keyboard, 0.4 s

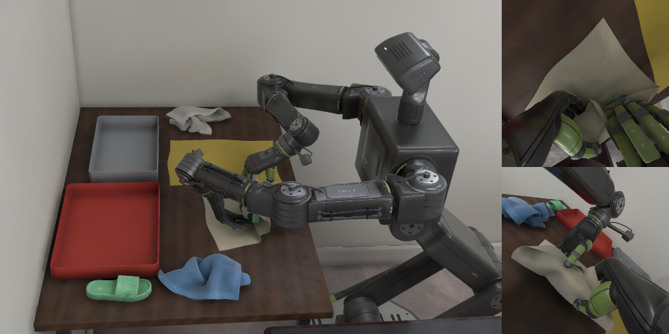R 69 1069 1454, -14 99 -3, -96 -15 -22, 20, tips 16 23 126, 21 60 127, 4 56 127, -13 53 123, -27 51 110. L 60 1080 1389, 96 24 11, 24 -97 2, 60, tips 17 -3 124, 21 -78 125, 4 -78 126, -13 -70 122, -27 -73 109. Base. Camera 1935, 3 56 83, 100 -6 0

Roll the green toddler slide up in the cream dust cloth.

R> x15 ring 0 -1 0 L> r3 z4 thumb -1 10 0 index 0 -13 0 middle -1 -17 0 ring 0 -15 0 little 0 -16 0
